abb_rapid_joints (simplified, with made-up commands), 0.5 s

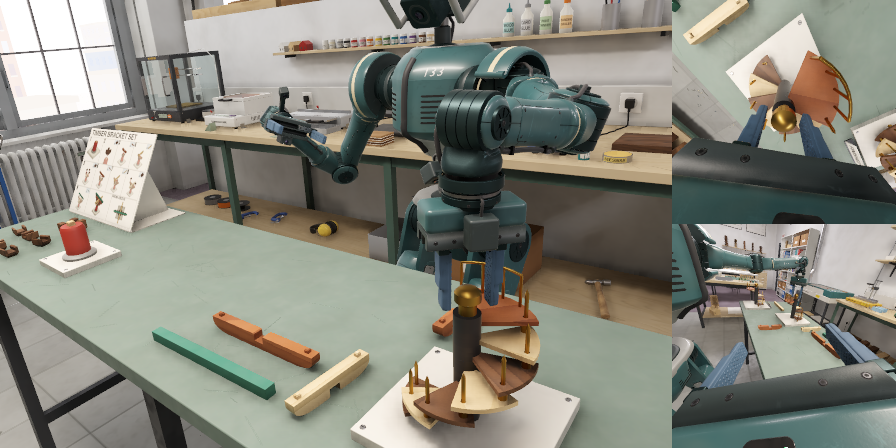R joints -2 33 25 129 -60 83 -67, 324 -194 275, 17 98 -7, 92 -13 36, 110. L joints 86 53 -70 47 -103 101 -128, 543 523 194, 1 -1 -100, -86 50 -1, 46. Torso joints 460. Base. Camera 959 878 498, -52 -78 -35, -81 58 -8
T_ROB_R: MoveAbsJ [-2.1,32.6,25.0,128.6,-59.5,82.5,-67.2], v10, fine, tool0;
T_ROB_R: g_MoveTo 110.0;
T_ROB_L: MoveAbsJ [86.4,52.9,-69.7,46.7,-103.0,100.6,-128.2], v10, fine, tool0;
T_ROB_L: g_MoveTo 45.8;
Set_torso [460.2];
Set_base [0.0,0.0,0.0];

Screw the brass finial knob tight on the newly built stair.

T_ROB_R: MoveAbsJ [-2.2,32.6,25.0,128.6,-59.5,82.5,-67.2], v10, fine, tool0;
T_ROB_L: MoveAbsJ [92.2,54.0,-68.8,49.6,-103.4,106.3,-125.3], v150, fine, tool0;
T_ROB_L: g_MoveTo 71.2;
Set_base [0.0,-0.2,0.0];
